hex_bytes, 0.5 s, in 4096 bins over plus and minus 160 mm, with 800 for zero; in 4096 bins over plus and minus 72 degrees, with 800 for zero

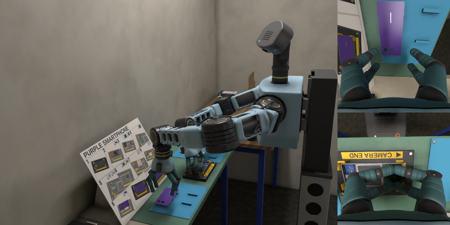R 108 684 1331, 26 96 -11, -40 0 -92, 0, tips 19 -6 109, 19 6 109, -19 6 109, -19 -6 109. L -44 638 1107, 0 100 0, 94 0 -35, 63, tips 19 40 131, 19 -40 131, -19 -40 131, -19 40 131. Base. Camera 1512, -1 29 96, 100 4 0

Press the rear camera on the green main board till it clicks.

7DD7FB8CF800800800FFF8007F280480080E80380080D8078007F18047FF8047FE8008008006D8800800800800800800800800800800800800800800800
